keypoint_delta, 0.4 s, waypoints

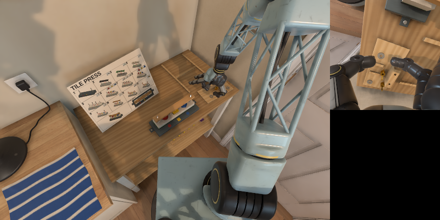R 271 772 599, -1 100 0, -76 -1 65, 30, tips 0 -32 157, 30 125 157, 0 22 160, -30 125 157. Base. Head 1 59. Camera 1646, 0 85 52, 100 0 0

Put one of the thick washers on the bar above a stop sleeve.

R523532514495499505506500493t500506500i500499501m500496498r500498501 B500500500 E500501
